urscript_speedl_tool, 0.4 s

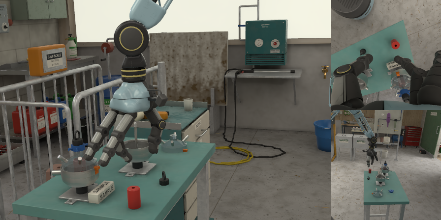R -80 328 1003, 1 100 0, -73 0 -68, 59, tips 0 -48 176, 30 125 157, 0 34 178, -30 125 157. Camera 1302, -1 22 98, 100 4 0

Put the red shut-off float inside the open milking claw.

speedl(in_tool([0.036, 0.078, 0.102, 0.01, -0.01, 0.21]), a=5)
rq_move(188)
set_thumb([0.000, 0.016, -0.002])
set_index([0.000, -0.009, 0.007])
set_middle([0.000, -0.028, -0.006])
set_ring([0.000, -0.009, 0.007])
